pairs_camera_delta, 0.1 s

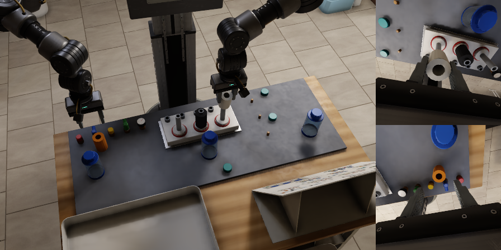R -326 -11 1273, 2 59 80, -96 23 -14, 62. L 132 -95 1305, 0 51 86, -96 23 -14, 42. Base. Camera 1200, -3 -59 -81

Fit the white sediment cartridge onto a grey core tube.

R: position x=+0 y=+0 z=+0 | L: position x=+0 y=+3 z=+4 grip=-10 | base forward=+0 left=+0 turn_left=+0.0
